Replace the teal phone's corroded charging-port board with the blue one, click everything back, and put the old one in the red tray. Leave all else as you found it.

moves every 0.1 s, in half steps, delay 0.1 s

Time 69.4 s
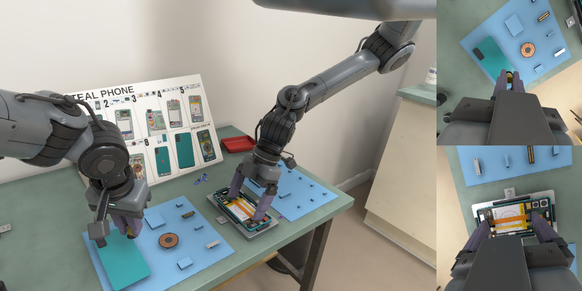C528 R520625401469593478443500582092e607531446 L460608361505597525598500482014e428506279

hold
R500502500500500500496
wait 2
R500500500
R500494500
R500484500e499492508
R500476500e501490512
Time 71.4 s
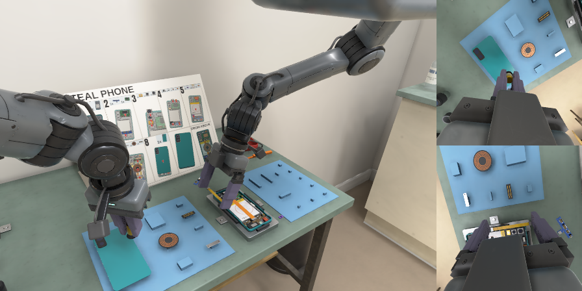C528 R495620404469593478443500582092e585534445 L460608361505597525598500482014e428506279

R460538506
R484540502
R496532501
R500520500
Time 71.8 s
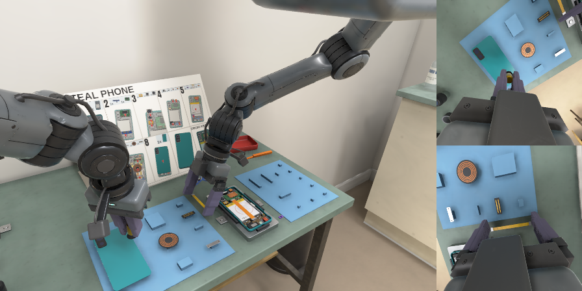C528 R489628405469593478443500582092e578536442 L460608361505597525598500482014e428506279

R501510502
hold
R502502499
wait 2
R502502499500500500510
hold
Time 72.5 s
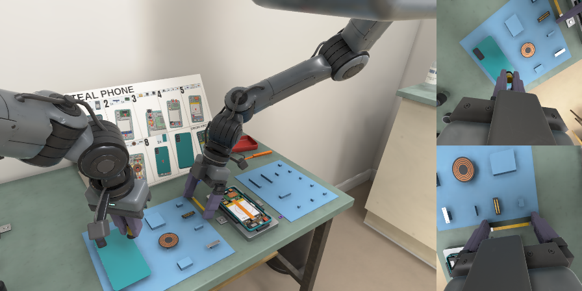C528 R489629405469593478443500582092e578536441 L460608361505597525598500482014e428506279

R502496499
R502486499e500494510
R507472500
R520458498
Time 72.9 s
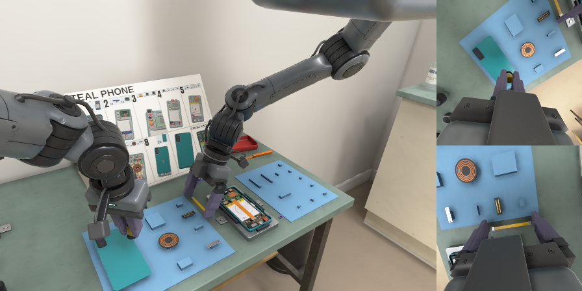C528 R489627405469593478443500582094e578535442 L460608360505597525598500482014e428506279

R545460490
R572474483
R586490480
R592500478
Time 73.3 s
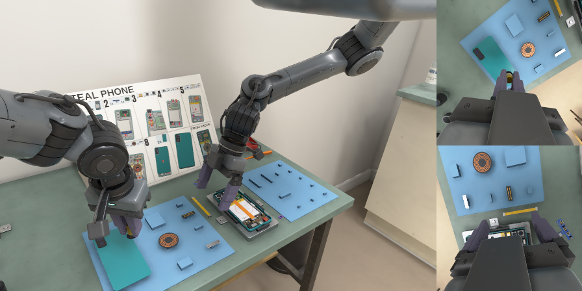C528 R504620402469593478443500582094e593533446 L460608361505597525598500482014e428506279

R579504480
R557508486
R531508492
R510504497
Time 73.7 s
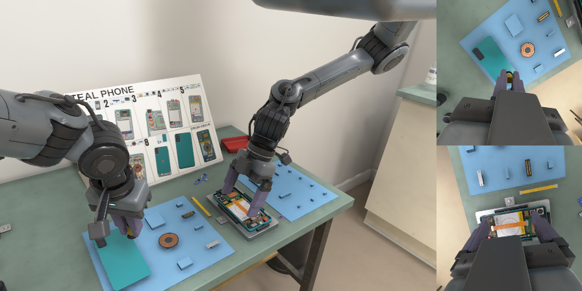C528 R517621399469593478443500582094e604532446 L460608361505597525598500482014e428506279

hold
hold
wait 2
R500504500
R500510500
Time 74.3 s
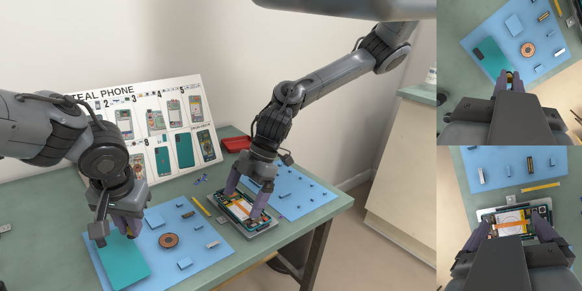C528 R517622399469593478443500582094e604532446 L460608361505597525598500482014e428506279

R500514500
R500514500
R501512502
R500508500
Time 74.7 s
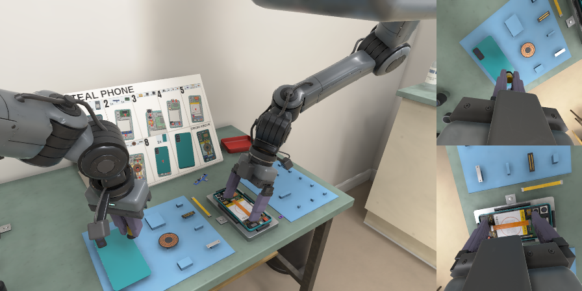C528 R517624399469593478443500582094e604532445 L460608361505597525598500482014e428506279

hold
hold
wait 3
R500502500499500498494
hold
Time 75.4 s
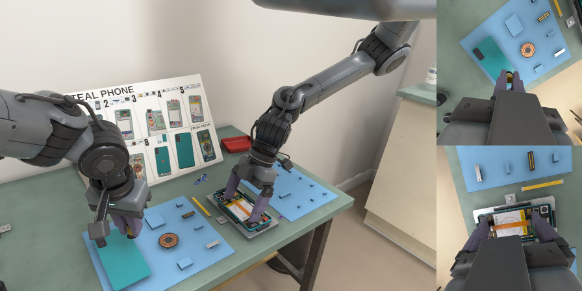C528 R517625399469593478443500582094e604533445 L460608361505597525598500482014e428506279

hold
hold
hold
hold
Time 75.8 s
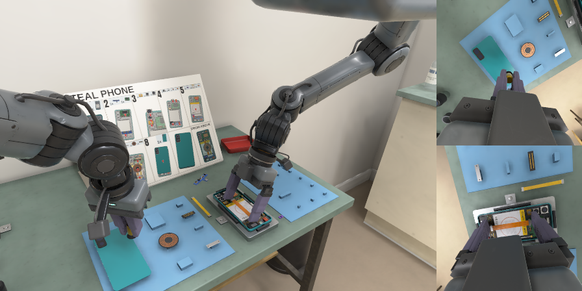C528 R517625399469593478443501582092e604533445 L460608361505597525598500482014e428506279

R500502500502500499496
hold
hold
hold
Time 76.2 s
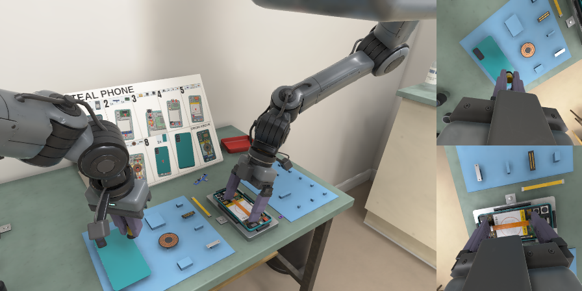C528 R517625399470593478443500582091e603533445 L460608361505597525598500482014e428506279

R500498500
R500494500e500494507
R500484500e501492509
R500476500e504492509
R500476500
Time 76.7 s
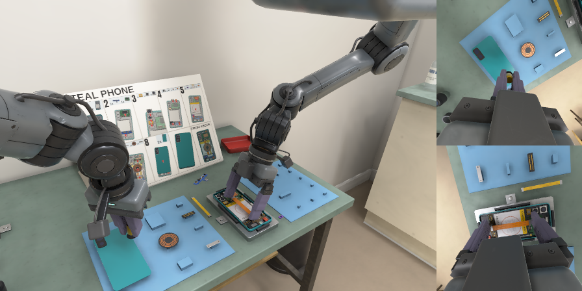C528 R517622399470593479443500582091e604531446 L460608361505597525598500482014e428506279

R500480500
hold
hold
hold
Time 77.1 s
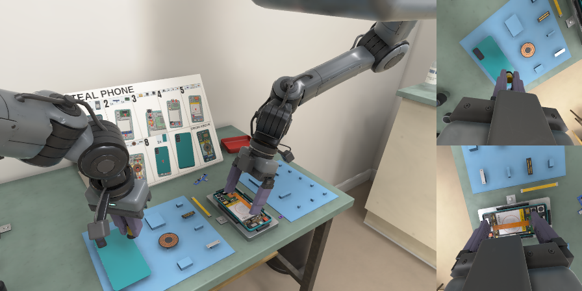C528 R517619399470593478443500582091e604531447 L460608361505597525598500482014e428506279

hold
R494500485498500501509
R490500465
R484500440
R479500419
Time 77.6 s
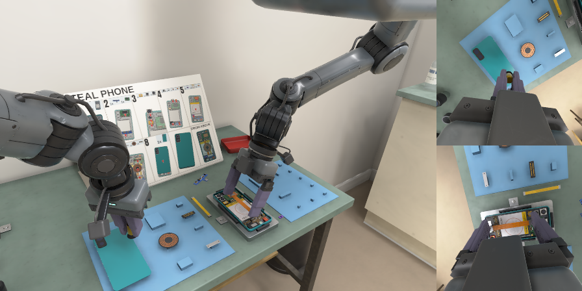C528 R516619394469593478443501582091e601534444 L460608361505597525598500482014e428506279

R477510418
R480520431
R489532454
R494538477
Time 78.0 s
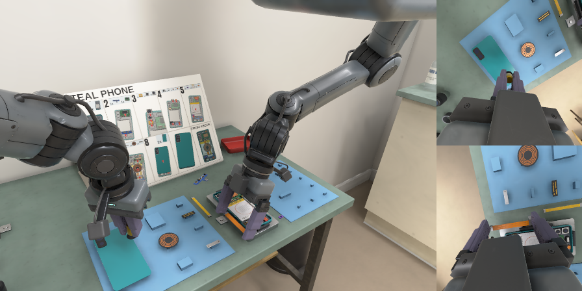C528 R511622377470593478443501582092e595540436 L460608360505597525598500482014e428506279

R500534493
R500526500e492502499
R500516500
hold
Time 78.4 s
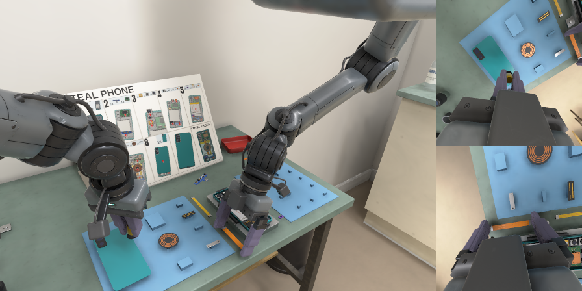C528 R511629375469593478443501582092e594541435 L460608361505597525598500482014e428506279

R500502500
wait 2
R500502500502500499510
hold
R500496500500500500500
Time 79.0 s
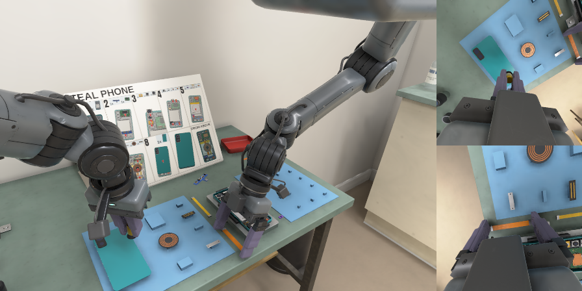C528 R511630376470593478443500582092e593541435 L460608361505597525598500482014e428506279

R500484500
R504470509
R512456523500500503500
R523458545496500505500
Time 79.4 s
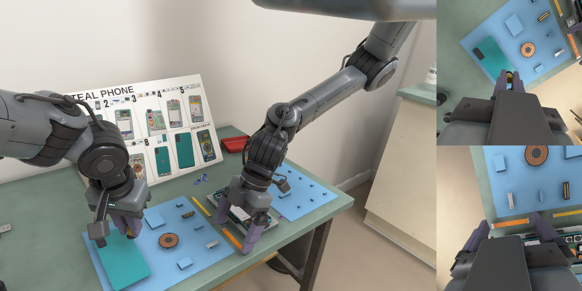C528 R511625377469593478443500582094e594540436 L460608360505597525598500482014e428506279

R532474571493500507500
R539490588493500510500
R541498591492500513500e568448542
R538502576493500510500
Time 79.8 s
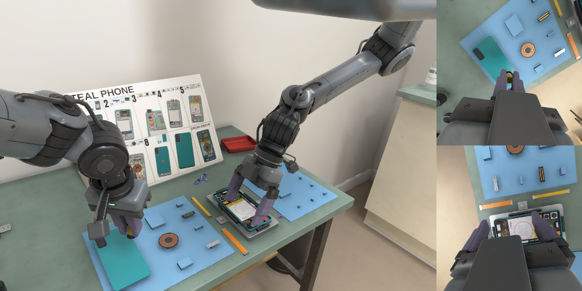C528 R520620395462589473443500582094e610529447 L460608361505597525598500482014e428506279

R525506556495500506500
R512508531
R505504511
hold
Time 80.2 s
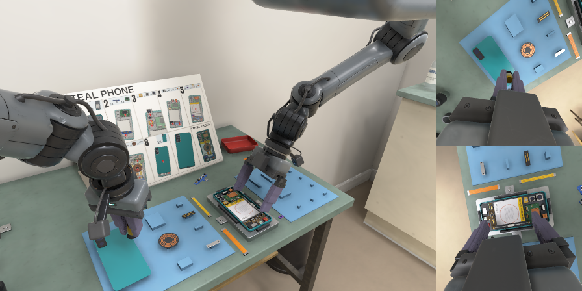C528 R524621403460587471443501582094e615526449 L460608361505597525598500482014e428506279

hold
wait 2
R500506500500500503500
R500512500
R499516498
